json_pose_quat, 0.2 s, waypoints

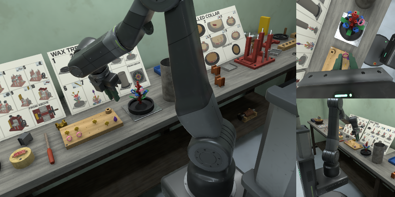R 460 148 123, 13 -25 -96, -88 -48 0, 20. Base. Camera -280 338 584, 76 -35 -54, -47 -88 -10
{"arm": {"position": [0.460, 0.148, 0.123], "rotation": [0.073, 0.851, -0.506, 0.120], "gripper": 0.020}, "base": [0.000, 0.000, 0.000]}

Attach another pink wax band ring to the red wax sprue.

{"arm": {"position": [0.473, 0.111, 0.134], "rotation": [0.130, 0.769, -0.606, 0.160], "gripper": 0.000}}
